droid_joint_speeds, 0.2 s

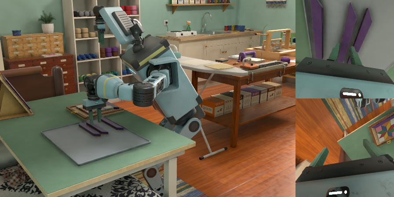R joints 52 128 17 108 140 -109 26, 293 -403 1196, 0 0 -100, 0 100 0, 110. L joints 116 62 -83 119 89 -94 -13, 451 289 869, 0 0 -100, 94 34 0, 33. Torso joints 339. Base. Camera 646 1889 1455, -28 -92 -28, -96 29 -1

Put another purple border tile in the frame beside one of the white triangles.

[0.01, 0.00, 0.00, 0.00, 0.00, 0.00, 0.00, 0.00, -0.12, 0.00, -0.05, 0.01, -0.13, 0.11, 0.00, 0.70, 0.000, 0.000, 0.000, 0.00]
